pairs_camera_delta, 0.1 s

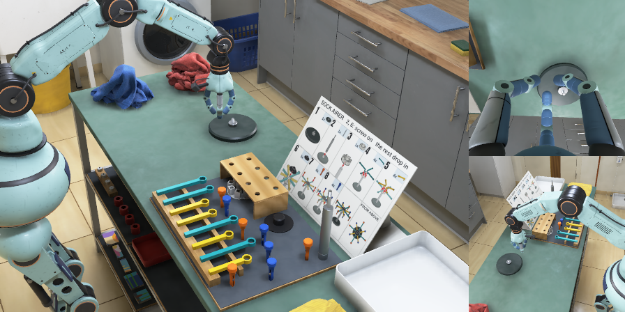R -49 -147 2053, -1 83 56, -3 -56 83, 26, tips 0 -21 147, 18 11 147, -18 11 147. Base. Camera 1158, 0 -83 -56

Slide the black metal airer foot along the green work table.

position x=+23 y=-6 z=+55 rotation rx=+0.5 ry=+2.3 rz=+1.0 grip=+1 thumb thumb_x=+0 thumb_y=+0 thumb_z=+0 index index_x=+0 index_y=+0 index_z=+0 middle middle_x=+0 middle_y=+0 middle_z=+0 | base forward=+0 left=+0 turn_left=+0.0
